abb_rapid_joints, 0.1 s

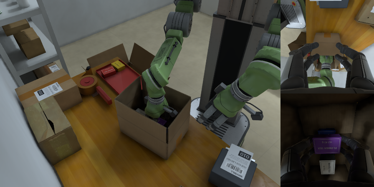R joints -16 19 46 23 34 -107 50, 589 -47 804, 0 0 -100, 100 0 0, 68, tips 19 -42 147, 18 41 147, -18 42 146, -18 -42 147. L joints 7 18 49 52 104 -165 -97, 586 154 990, 1 -43 -91, 100 3 0, 44, tips 19 30 147, 18 -30 146, -18 -30 147, -18 31 146. Torso joints 710. Base. Camera 1056 298 1536, -54 -49 -69, -62 78 -7
T_ROB_R: MoveAbsJ [-16.4,19.3,46.5,22.7,34.3,-107.0,50.2], vmax, fine, tool0;
T_ROB_R: g_MoveTo 67.7;
T_ROB_R: Set_thumb [18.5,-42.2,146.6];
T_ROB_R: Set_index [18.4,41.5,146.8];
T_ROB_R: Set_middle [-18.4,41.5,146.4];
T_ROB_R: Set_ring [-18.4,-42.2,146.5];
T_ROB_L: MoveAbsJ [7.1,17.8,49.3,51.7,103.7,-164.8,-96.6], vmax, fine, tool0;
T_ROB_L: g_MoveTo 44.3;
T_ROB_L: Set_thumb [18.7,30.2,147.0];
T_ROB_L: Set_index [18.4,-30.2,146.5];
T_ROB_L: Set_middle [-18.4,-30.2,146.6];
T_ROB_L: Set_ring [-18.4,30.8,146.4];
Set_torso [710.1];
Set_base [0.0,0.0,0.0];

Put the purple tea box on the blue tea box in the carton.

T_ROB_R: g_MoveTo 69.5;
T_ROB_R: Set_thumb [18.5,-43.8,146.6];
T_ROB_R: Set_index [18.4,43.0,146.8];
T_ROB_R: Set_middle [-18.4,43.0,146.4];
T_ROB_R: Set_ring [-18.4,-42.6,146.5];
T_ROB_L: MoveAbsJ [7.1,17.9,49.2,51.7,103.7,-164.8,-96.7], vmax, fine, tool0;
T_ROB_L: g_MoveTo 44.5;
T_ROB_L: Set_thumb [18.7,30.3,147.0];
T_ROB_L: Set_index [18.4,-30.3,146.4];
T_ROB_L: Set_middle [-18.4,-30.3,146.6];
T_ROB_L: Set_ring [-18.4,30.9,146.3];
